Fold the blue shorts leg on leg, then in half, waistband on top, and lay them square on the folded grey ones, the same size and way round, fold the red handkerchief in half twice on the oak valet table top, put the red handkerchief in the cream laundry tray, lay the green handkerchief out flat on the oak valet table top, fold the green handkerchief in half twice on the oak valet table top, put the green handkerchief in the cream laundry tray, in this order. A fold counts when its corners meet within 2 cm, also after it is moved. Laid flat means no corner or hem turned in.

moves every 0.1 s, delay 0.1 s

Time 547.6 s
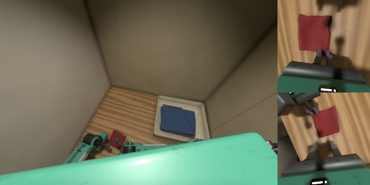C551 R474707288472592526548490587045e582648273 L441721302524595519454528416013e397643208 E491552

L501499499500500500496
hold
L500499499500500501497
hold
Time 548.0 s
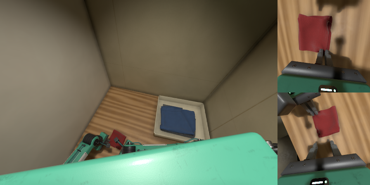C551 R474707288472592526548490587045e582648273 L441721302524595519454528416008e397643208 E491552

L501499499500500500497
hold
hold
R504499506498500500496 L501498499502500498505
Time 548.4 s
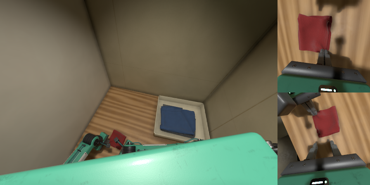C551 R474707288472592526548490587045e582648273 L441721302524595518454528416001e397643208 E491552

R507500514497500501500 L501497499504501496500e499498493
R510500522495500501496 L501496499506501494500
R511501525493500501500 L502495499507501493500
R510500527492500502496 L502495499508502492500
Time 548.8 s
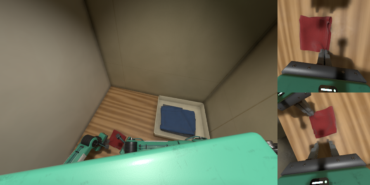C551 R477707295471594521548496587037e585646279 L442720302530592524455536418002e396641204 E491552

R508501527492500502500 L503495499509502491500
R502503528491500500496 L502496499508502491500
R494504527491500498500 L502496499508502493500
R484504525492500497496 L501496499507502494500
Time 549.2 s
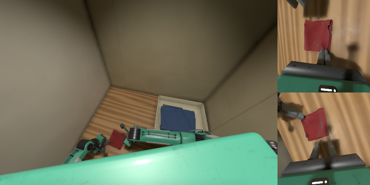C551 R478709307470595509548507587029e584643287 L442719302542585533458550424002e391638201 E491552

R478505522493499497500 L501497499505501495500
R474505519494499498496 L501498499505501495500
R473506516494499498500 L502498499505501495500
R472508511495500497496e459495514
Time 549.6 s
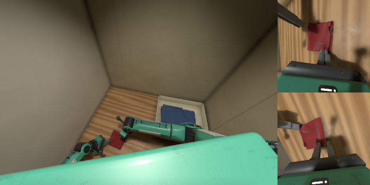C551 R469711315474597498548514587021e570641293 L443718301549578539461559430002e388636200 E491552

R471508509497500496500 L501498499502501498500
R473508507498499496496 L501499500
R477508506499499496500
R483506505499500497496
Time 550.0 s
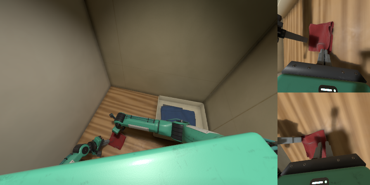C551 R458715319479597493548516586013e557640296 L443718301551576540462562432002e387635200 E491552

R488504503
R494501501
hold
R501499499
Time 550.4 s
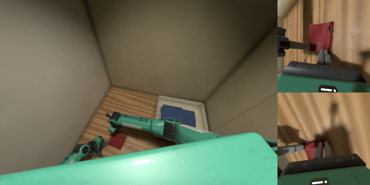C551 R452717320482598492548516586008e548638297 L443718301551576540462562432002e388635200 E491552

L501499499
R501500499500499500503
R500500500500499500503
R500501500500500499497
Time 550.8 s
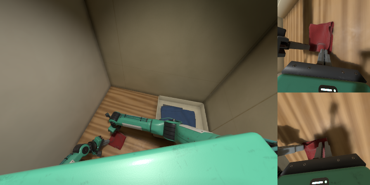C551 R452717320482598492547516587011e547638297 L443718301551576540462562432002e388635200 E491552

R500502500
R500502499501500500500
R500502499
R500503499501500499500
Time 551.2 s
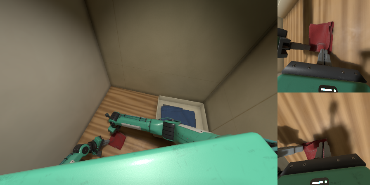C551 R452718321482598492548515587005e546638297 L443718301551576540462562432002e388635200 E491552

R501504500501500499500
R502503501502500499500
R503503502
R502502503
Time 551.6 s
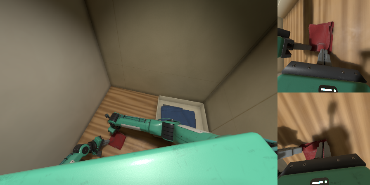C551 R452720321484598494548513587005e545638296 L443718301551576540462562432002e388635200 E491552

R503502503501500500497
R503501503502500499500
R503502503502500499506
R503501503
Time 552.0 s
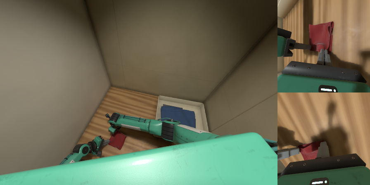C551 R452721322485599496548511587000e545638297 L443718301551576540462562432002e388635200 E491552

R503502502501500499500
R503501502502500499500
R502501501
R502501501
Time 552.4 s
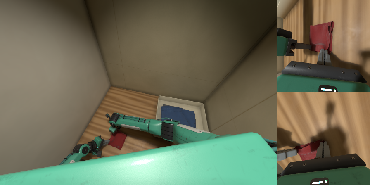C551 R453722324486599498548509587002e545638297 L443718301551576540462562432002e388635200 E491552

R501500500501500500500
hold
hold
hold
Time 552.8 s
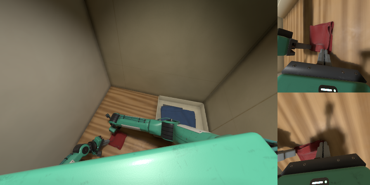C551 R453722324486599499548508587002e545638297 L443718301551576540462562432002e388635200 E491552

R501500499
hold
R501500499
R501500499
hold
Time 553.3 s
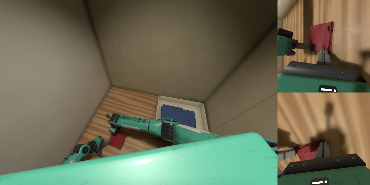C551 R453723324486599499548508587002e545638297 L443718301551576540462562432002e388635200 E491552

R501500500
hold
hold
R501500499
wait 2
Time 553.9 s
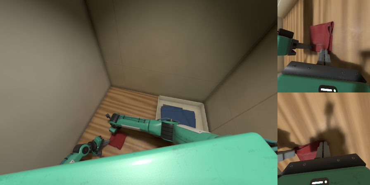C551 R453723324486599499548508587002e544638296 L443718301551576540462562432002e388635200 E491552

hold
L501500499499500500500
L501502499498500501500
R500500499 L502503498497499502500
L502504498497499503500
R501500499 L502503498498499503500
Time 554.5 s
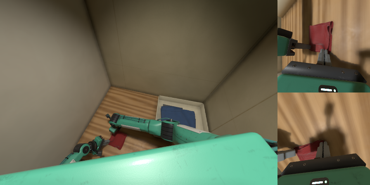C551 R453723324486599499548508587002e544638296 L443719301550578538462559429002e389636201 E491552

L501502499498500502510
hold
hold
hold
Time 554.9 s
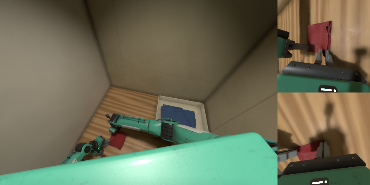C551 R453723324486599499548508587002e544638296 L443720301548580536460557428012e390637201 E491552

L501499500500500500510
L502498501
L503496503500500500503
L504495504
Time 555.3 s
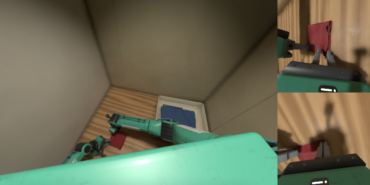C551 R453723324486599499548508587002e544638296 L444720301548580536460557428025e390637202 E491552

L503496504
L503497502
hold
L500498497e502501496
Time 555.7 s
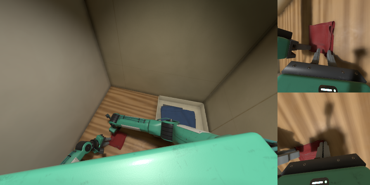C551 R453723324486599499548508587002e544638296 L445718303548580536460557428025e390637203 E491552

L498498494e500499494
L496497490500500501500
L495496489499499502500
L495495488496499504500
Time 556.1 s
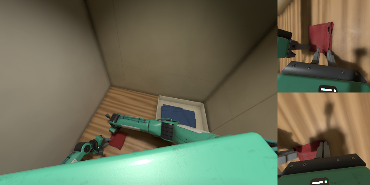C551 R453723324486599499548508587002e544638296 L443717300547580536460556428025e389636199 E491552

L495492489494499505500
L496490491493499506500
L497488492492499507500
L500488495492499506500
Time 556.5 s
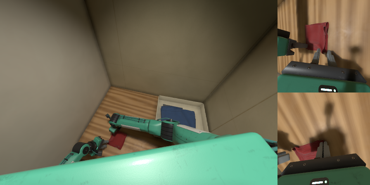C551 R453723324486599499548508587002e544638296 L441715297542586531458548423025e389635198 E491552

L501489498493500505500
L501492500494500503500
L501494501496500502500
hold
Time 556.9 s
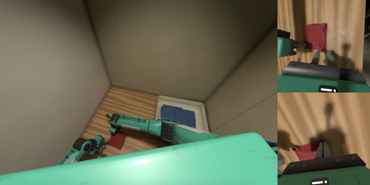C551 R453723324486599499548508587002e544638296 L440710296535591521455536418025e389636201 E491552

hold
hold
R501495500
R502489499
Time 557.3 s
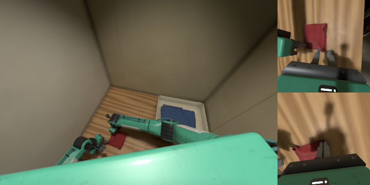C551 R453723324486599499548508587002e544638296 L441710296534592520455535418025e389636201 E491552

R503483496501500500500
R505482492502500500540
R508483487503500501540 L501498499
R510485483503500501540
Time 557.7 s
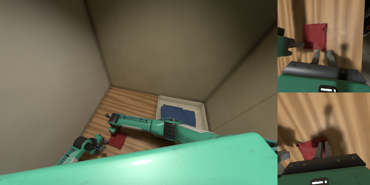C551 R454717322486599501548506587020e548638297 L441710296534592520455535418025e389636201 E491552

R512488481503500501500
R513490480503500501500
R513493480503500501500
R514495480503500501500
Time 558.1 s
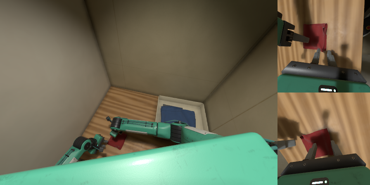C551 R460712314484599506548502588050e559641294 L440710296534592520455535418025e389636201 E491552

R513496482502500501500
R512497484502500501500
R509499487
R507499490
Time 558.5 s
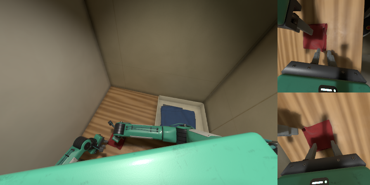C551 R464711307483598509548500588050e565643291 L440710296534592520455535418025e388636201 E491552

hold
hold
hold
R505498497501500501510 L502500501499500502519
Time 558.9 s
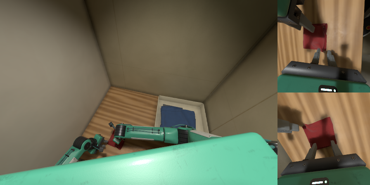C551 R465711306483598509548500588050e566643290 L440710296534592520455535418025e389636201 E491552

R510496494502500502500e513499500 L503500503498500503500
R514496491502500503500 L505501505497499503500
R516495491502500504500 L506502505496499504500
R517496489502500505500 L506503504496500504500
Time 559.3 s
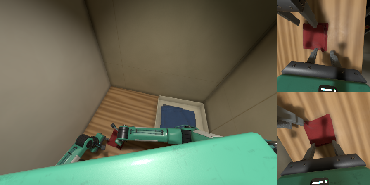C551 R470709303479597512548500588060e573643289 L442711298530594517454530416044e391639205 E491552

R519496489502500505500 L506504504496500505500
R519497488503500505500 L506506503495499505500
R519498489503500505500 L507507501495499506500
R518500489503500505500 L507510499494500508500e516510512
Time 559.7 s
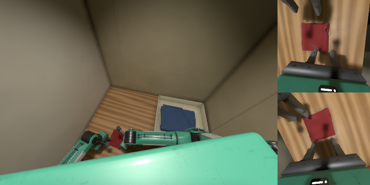C551 R476708299473595515548500588060e582643286 L444713299524596511453522414044e394641209 E491552

R517500490502500505500 L506513498494499509500
R513500492502500503500 L505515498494499507500
R508500496501500502500 L502515499496500505500
R502500498 L501513499497500503500
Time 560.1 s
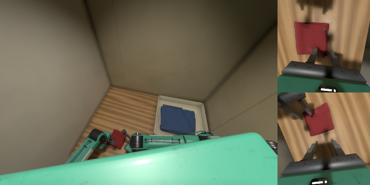C551 R482708296468593518548500588060e591643281 L445720299513599503452509413044e400645215 E491552

L500510498
hold
L500501499
hold
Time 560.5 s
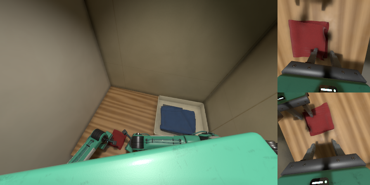C551 R483708296467593518548500587060e592643281 L446723299512599501452507413044e402646216 E491552

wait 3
L500500499
hold
L501501499
L501501499
hold
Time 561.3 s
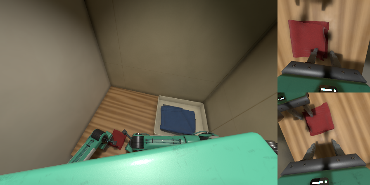C551 R483708296467593518548500587060e592643281 L446723299512599501452507413044e402646216 E491552

L500500499
L500501499
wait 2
R501500499 L501500500500500500496
L501500500499501501500
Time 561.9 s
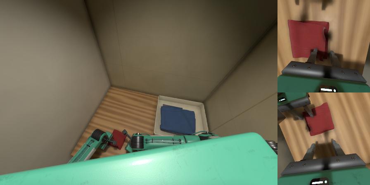C551 R483708296467593518548500587060e592643281 L446723299512599501452507413043e402646216 E491552

L502500501
L502500501499500500496
L502500501499500500500
L502500501499500501496
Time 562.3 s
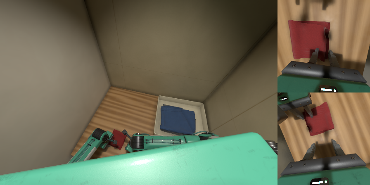C551 R483709296467593518548500587060e592643281 L446723299511599500451505413035e402646218 E491552

L502500502498500502500
L502499501497500502496
L502500502496500502500
L502500501496500502496
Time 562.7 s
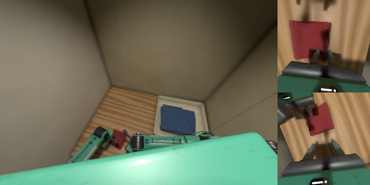C551 R483709296467593518548500587060e592643281 L446723300509600497451501413027e403647220 E491552

L502500501496500502500
L501500501496500502496
L502500501496500502500
L502500501497500501496
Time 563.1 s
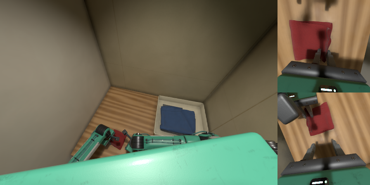C551 R483709296467593518548500587060e592643281 L447723301506599491451495413020e405648224 E491552

L502501502498500501500
L501501501498500501496
L501500501
hold
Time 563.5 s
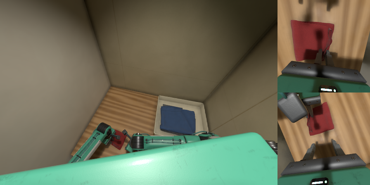C551 R483709296467593518548500587060e592643281 L447723302505599488452492413012e406648227 E491552

hold
hold
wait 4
L500500498507500497500
L499498497512500494497
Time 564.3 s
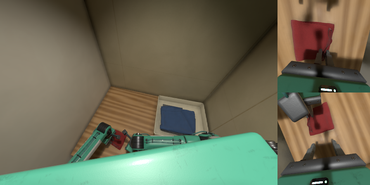C551 R483709296467593518548500587060e592643281 L447723302506599491451495413012e406648225 E491552

L499498496510500495500
L500498499504500497497
hold
hold
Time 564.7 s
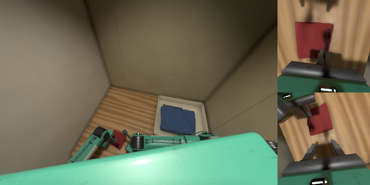C551 R483708296467593518548500587060e592643281 L447722302511599500451505413003e403647220 E491552

L501500499500500500497
hold
hold
L500501498
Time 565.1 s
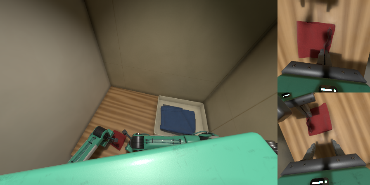C551 R483709296467593518548500587060e592643281 L447722302512599500451505413002e403647220 E491552

hold
L500501498500500501506
hold
hold
hold
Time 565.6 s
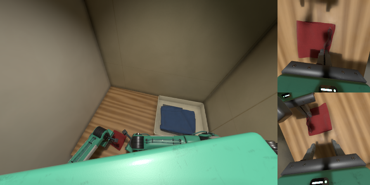C551 R483709296467593518548500587060e592643281 L447722302511599500451505413002e403647220 E491552

hold
L501499499502500499500
L501497500504500497500
L502494501506500495500
L503492503508500494500
L503491504509500494500
